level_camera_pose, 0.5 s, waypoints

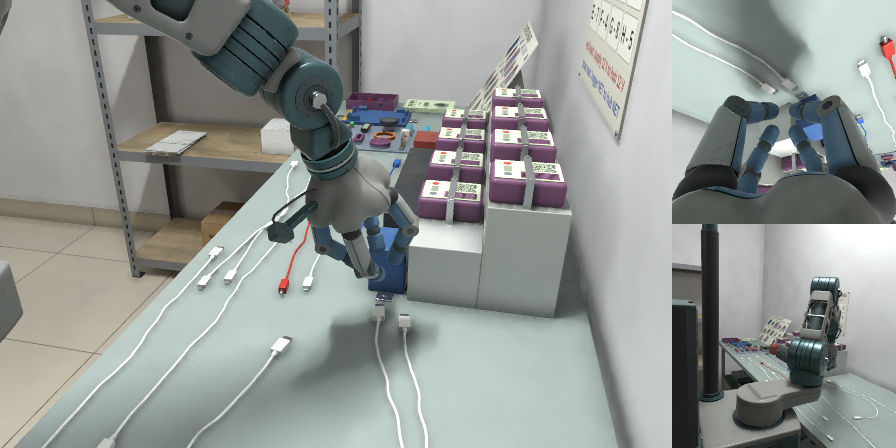R 48 370 667, 33 90 27, 7 -31 95, 26, tips 0 -22 158, 22 0 157, 0 23 157, -22 0 157. Base. Camera 1276, 0 44 90, 100 1 0
R512592417533590527507469595026t500500500i500500500m500500500r500500500 B500500500

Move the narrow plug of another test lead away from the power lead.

R500592420542591503559470574026
